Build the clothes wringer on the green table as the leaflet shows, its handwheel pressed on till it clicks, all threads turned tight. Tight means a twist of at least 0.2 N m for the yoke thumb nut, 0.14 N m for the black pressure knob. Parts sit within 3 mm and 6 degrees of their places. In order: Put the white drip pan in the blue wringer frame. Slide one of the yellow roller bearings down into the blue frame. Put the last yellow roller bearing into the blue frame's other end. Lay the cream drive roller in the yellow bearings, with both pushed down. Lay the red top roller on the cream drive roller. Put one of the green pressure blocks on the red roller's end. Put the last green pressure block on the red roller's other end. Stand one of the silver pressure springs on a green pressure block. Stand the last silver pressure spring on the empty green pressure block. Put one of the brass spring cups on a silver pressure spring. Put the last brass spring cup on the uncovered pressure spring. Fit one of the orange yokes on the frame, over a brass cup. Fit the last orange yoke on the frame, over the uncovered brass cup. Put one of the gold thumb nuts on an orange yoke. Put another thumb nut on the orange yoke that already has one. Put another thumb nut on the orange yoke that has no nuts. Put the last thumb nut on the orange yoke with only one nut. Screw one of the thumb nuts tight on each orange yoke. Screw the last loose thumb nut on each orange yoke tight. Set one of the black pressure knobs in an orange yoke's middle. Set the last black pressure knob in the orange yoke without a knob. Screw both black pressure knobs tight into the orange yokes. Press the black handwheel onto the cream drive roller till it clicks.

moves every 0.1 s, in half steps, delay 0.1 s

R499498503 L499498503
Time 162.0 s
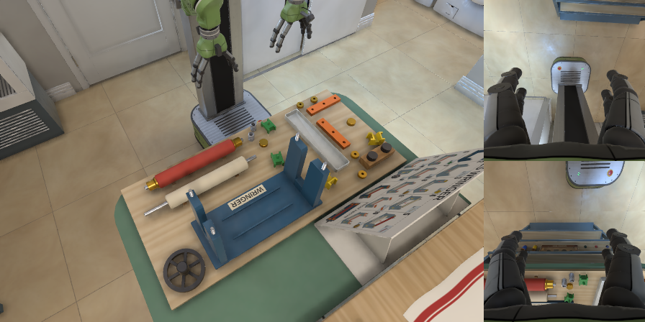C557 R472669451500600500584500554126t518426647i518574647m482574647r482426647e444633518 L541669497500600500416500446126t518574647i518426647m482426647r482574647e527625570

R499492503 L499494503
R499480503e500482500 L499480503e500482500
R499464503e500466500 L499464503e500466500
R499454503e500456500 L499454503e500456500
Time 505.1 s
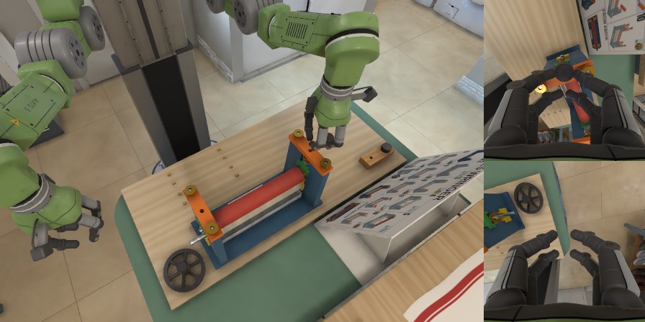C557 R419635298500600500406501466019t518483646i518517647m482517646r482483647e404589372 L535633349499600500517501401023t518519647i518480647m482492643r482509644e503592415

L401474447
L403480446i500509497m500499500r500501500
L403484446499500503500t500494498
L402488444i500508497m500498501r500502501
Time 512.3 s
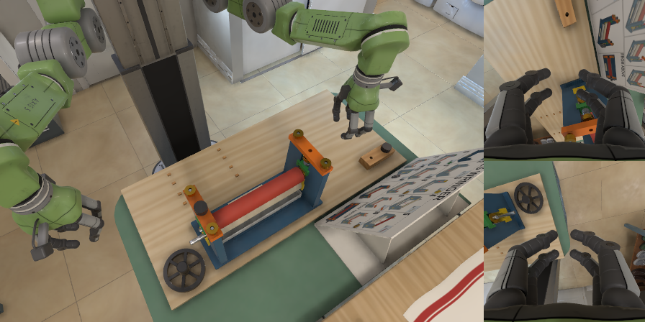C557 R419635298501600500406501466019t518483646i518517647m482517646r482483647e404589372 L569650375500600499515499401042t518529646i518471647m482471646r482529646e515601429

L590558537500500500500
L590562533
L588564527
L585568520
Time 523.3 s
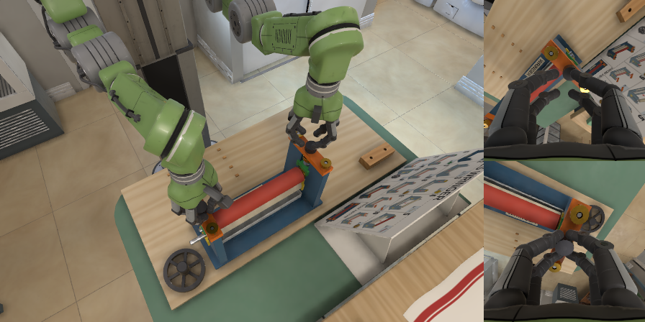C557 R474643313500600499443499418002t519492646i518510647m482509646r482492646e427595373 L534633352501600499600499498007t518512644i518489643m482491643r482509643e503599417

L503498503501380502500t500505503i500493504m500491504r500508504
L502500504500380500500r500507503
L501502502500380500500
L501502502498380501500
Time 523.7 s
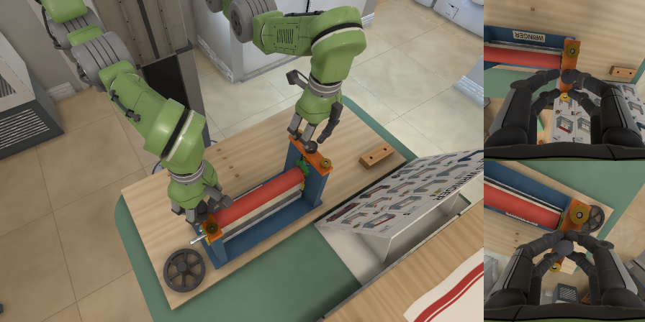C557 R474643313500600499443499418002t519492646i518510647m482508646r482492646e427595373 L535634352501600500565500576017t518517646i518484646m482484647r482516646e503599417

L503502503498380501500
L503504503499380503500
L503504503501380502500
L503502503500380500500
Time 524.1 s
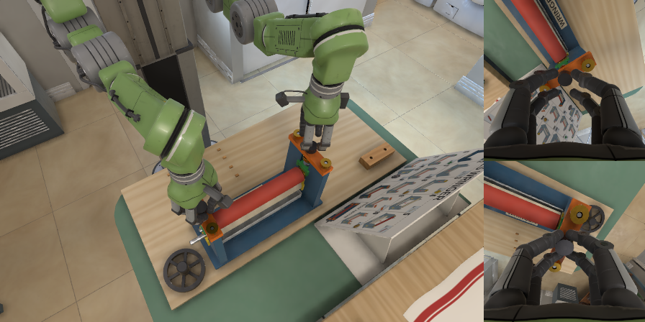C557 R474643313500600499443499418002t519492646i518510647m482508646r482492646e427595373 L536634352500600500483500599018t518517647i518483647m482483647r482517647e504600417

L502502504500382500500
L502502504500388500500
L503502501500410500500
L503502501500438500500
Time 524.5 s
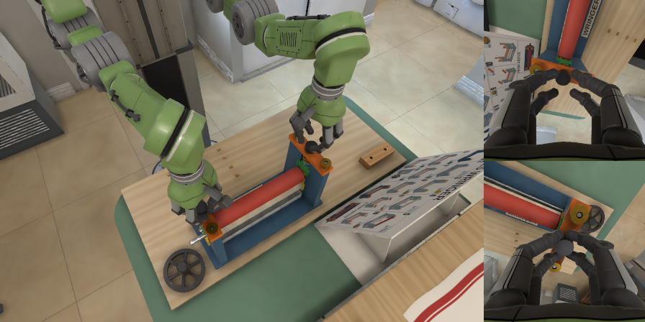C557 R474643313500600499443499418002t519492646i518510647m482508646r482492646e427595373 L537635352500600500419500558018t518517647i518483647m482483647r482517647e504600417

L501500502498468501500
hold
L499498503500498500500
hold
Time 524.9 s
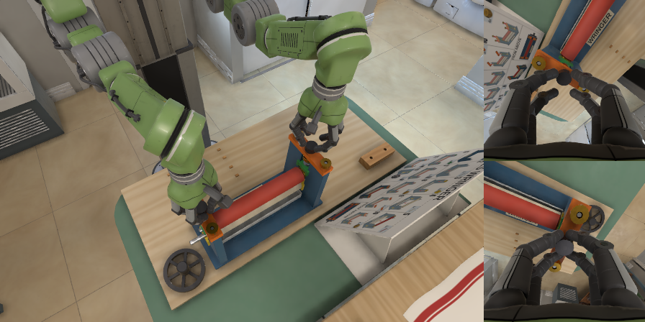C557 R474643313500600499443499418002t519492646i518510647m482508646r482492646e427595373 L537635352500600500411500546018t518517647i518483647m482483647r482517647e504601417

hold
L499506503
L499514503
L500522504499500498500e501514502
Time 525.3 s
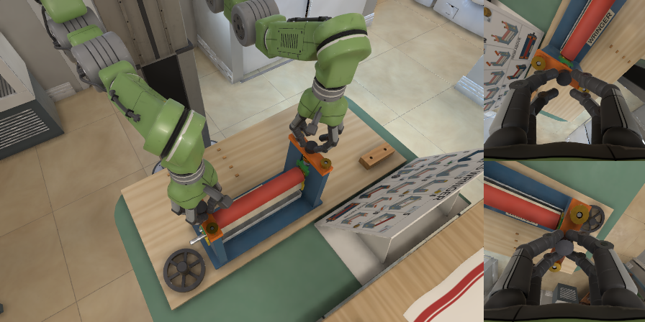C557 R474643313500600499443499418002t519492646i518510647m482508646r482492646e427595373 L537637352500600500411500546018t518517647i518483647m482483647r482517647e504602417

L502526504e497512503
L499522503e498510501
L499514503t500497500i500503500m500503500r500497500e499510498
L499506503t500495500i500505500m500505500r500495500e501506497
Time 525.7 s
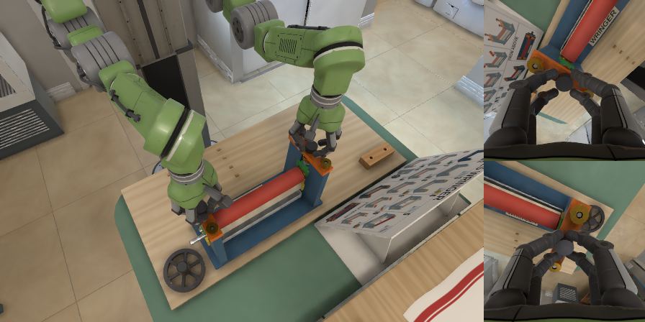C557 R474643313500600499443499418002t519492646i518510647m482508646r482492646e427595373 L537641353500600500411501545017t518517647i518483647m482483647r482517647e504604418

L499502503500502500500t500495500i500505500m500506500r500495500e501502497
L498504501t500495500i500505500m500505500r500495500e501502497
Re501500497 L498508501500500500500t500492497i500512495m500512495r500488495e503508497
Lt500483492i500525487m500525487r500475487
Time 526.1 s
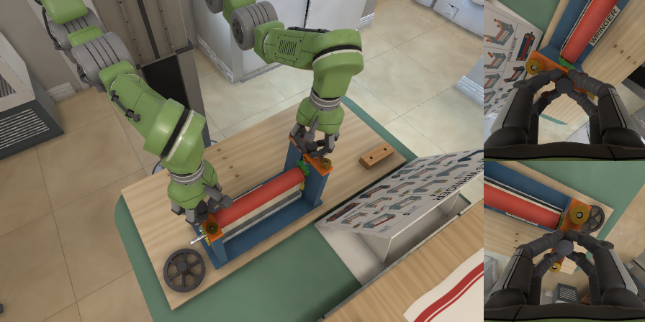C557 R474643313500600499443499418002t519492646i518510647m482508646r482492646e427595373 L537643352500600500411500546004t518510646i518490646m482490646r482511646e504605418

Lt500489495i500517492m500517492r500484492
Lt500494498i500510496m500510496r500490496
hold
Lm500508496
L499498503t500496498i500509497m500508497r500491497
R498500501500514500500 L499498503500514500500t499497499i500506498m500506498r500494498
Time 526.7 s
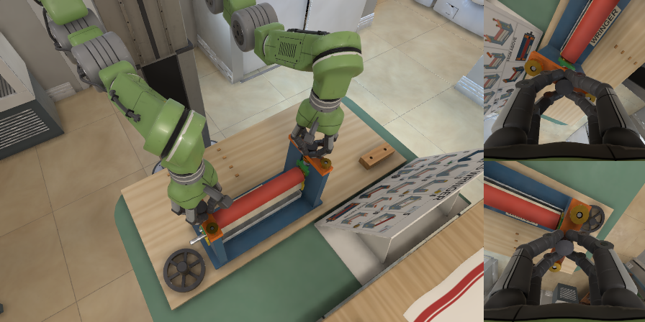C557 R474643313500600499443499418002t519492646i518510647m482509646r482492646e427595373 L537643352500600500411500546000t519507645i518492645m482493645r482508645e504606418

R498500501500542500500 L499498503500542500500t499498499i500505498m500504498r500495498
R498500501500572500500 L499498503500572500500t499499500i500504499m500503499r500496499
R498502501500598500500 L499500503500598500500t500499500m500502499r500497499e500474504
R498500501500614500500 L499500503500612500500i500503499
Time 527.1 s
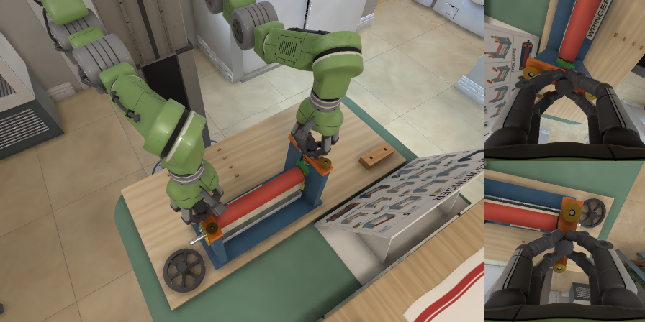C557 R474643313500600500417500444002t519491647i518509646m482509646r482492646e427597373 L537643352500600500434500575000t519507646i518491646m482493645r482509646e503603419

R498500501500618500500 L499500503500616500500t499500500i500502499m500501500r500498499
R498502501500618500500 L499500503500616500500t499500500
R498500501500618500500 L499500503501616497500i500502500m500501500r500499500
R498500501498618501500 L499500503501618497500t500501500i500501500m500501500
